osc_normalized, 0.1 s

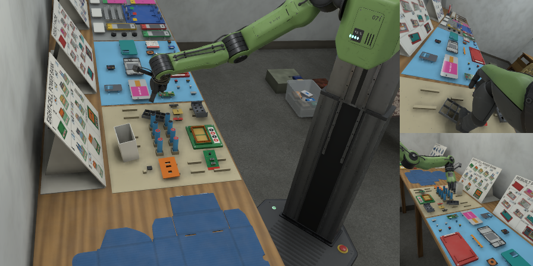R 390 -595 104, 5 -15 -99, -85 -52 4, 32, tips 16 15 108, 16 79 109, 7 44 74, -10 41 66. Base. Camera 1376 312 922, -67 -46 -59, -62 78 10

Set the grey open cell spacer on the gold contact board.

[0.004, -0.016, -0.008, -0.007, -0.007, -0.038, 0.34, 0.000, 0.000, 0.000, 0.000, 0.000, 0.000, 0.000, 0.000, 0.000, 0.000, 0.000, 0.000, 0.000, 0.000, 0.000]
